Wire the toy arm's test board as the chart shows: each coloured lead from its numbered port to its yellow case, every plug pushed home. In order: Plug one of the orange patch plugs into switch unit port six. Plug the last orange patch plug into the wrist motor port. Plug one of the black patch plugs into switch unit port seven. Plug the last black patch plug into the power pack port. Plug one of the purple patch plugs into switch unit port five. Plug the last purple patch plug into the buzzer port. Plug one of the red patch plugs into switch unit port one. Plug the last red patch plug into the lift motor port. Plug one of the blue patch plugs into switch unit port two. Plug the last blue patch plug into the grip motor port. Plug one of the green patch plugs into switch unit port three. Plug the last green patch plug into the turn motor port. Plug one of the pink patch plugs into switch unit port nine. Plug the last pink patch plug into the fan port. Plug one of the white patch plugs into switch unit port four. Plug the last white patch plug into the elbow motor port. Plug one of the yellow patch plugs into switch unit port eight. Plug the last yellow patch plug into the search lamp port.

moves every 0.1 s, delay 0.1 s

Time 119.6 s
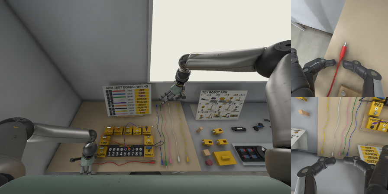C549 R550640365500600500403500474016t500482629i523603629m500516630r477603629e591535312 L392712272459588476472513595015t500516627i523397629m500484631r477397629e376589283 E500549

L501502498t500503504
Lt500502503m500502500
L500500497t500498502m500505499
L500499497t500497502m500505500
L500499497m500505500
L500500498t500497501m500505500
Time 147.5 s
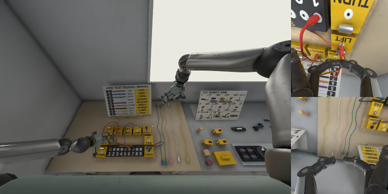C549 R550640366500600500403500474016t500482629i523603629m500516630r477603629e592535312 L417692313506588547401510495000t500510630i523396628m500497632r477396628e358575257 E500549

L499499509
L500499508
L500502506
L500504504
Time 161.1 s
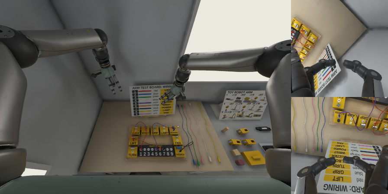C549 R550640365500600500403500474016t500482629i523603629m500516630r477603629e592535311 L438618380501600500443501582016t500518629i523397629m500484631r477397629e411527311 E500549

R500501499 L500501498
R499508499e497511502 L499508498e504511502
R499517498e497519502 L499517498e504520502
R500521498e497523502 L500521499e505524502
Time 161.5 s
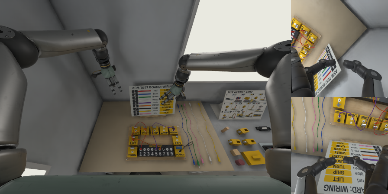C549 R550640365500600500403500474016t500482629i523603629m500516630r477603629e591535311 L438618380501600500443501582016t500518629i523397629m500484631r477397629e410528312 E500549

R500518499e497522501 L500519499e505522502
R500513499e497517501 L500513498e504517502
L500504498
hold
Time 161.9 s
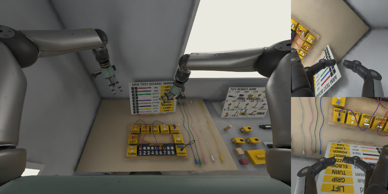C549 R550640365500600500403500474016t500482629i523603629m500516630r477603629e591535311 L438618379501600499443501582016t500518629i523397629m500484631r477397629e410527311 E500549

hold
hold
hold
R507503482498499500500
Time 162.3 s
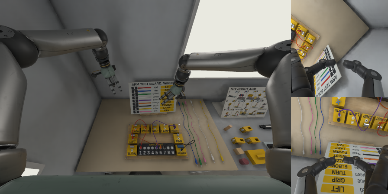C549 R550640365500600500403500474016t500482629i523603629m500516630r477603629e591535311 L438618380501600500443501582016t500518629i523397629m500484631r477397629e410527312 E500549

R515506464496497499500
R520508451495496499500
R522508446493496499500
R522509444492496499500
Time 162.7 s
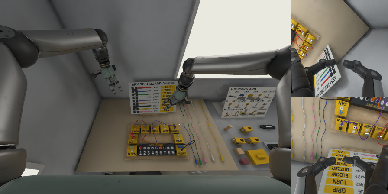C549 R555642352501600496404500471016t500482629i523603629m500516630r477603629e600535307 L438618380501600500443501582016t500518629i523397629m500484631r477397629e411527311 E500549

R521510445492495498500e525512485
R522511444492495498500e524513484
R522510445492495499500e522508483
R522509444492495499500e521506482
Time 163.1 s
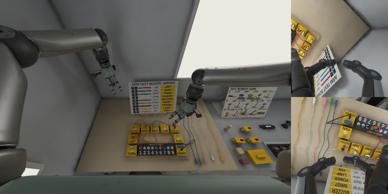C549 R565647329504599485407498464016t500482629i523603629m500516630r477603629e612539299 L438618380501600500443501582016t500518629i523397629m500484631r477397629e411527312 E500549

R521509445492496499500e520507482
R521510444491496500500e518509482
R522511445491495500500
R521516447492495499500
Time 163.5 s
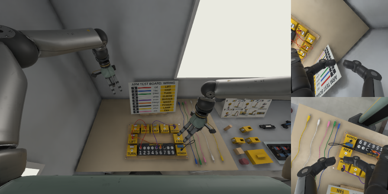C549 R575651305506596474409494458016t500482629i523603629m500516630r477603629e622542290 L438618380501600500443501582016t500518629i523397629m500484631r477397629e410527312 E500549

R519523451492496499500
R515536461492496500500e504527497
R510548474492495500500e496538506 Le504502502
R505555486492495500500e487543516
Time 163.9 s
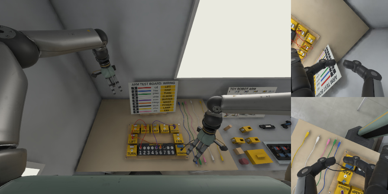C549 R583662285509593463412490453016t500482629i523603629m500516630r477603629e627550285 L438618380501600500443501582016t500518629i523397629m500484631r477397629e410528312 E500549

R501557495494496500500e482546517
R499551499496498500500e483542512
R500540499498499500500e488535504
R500523499e493521501
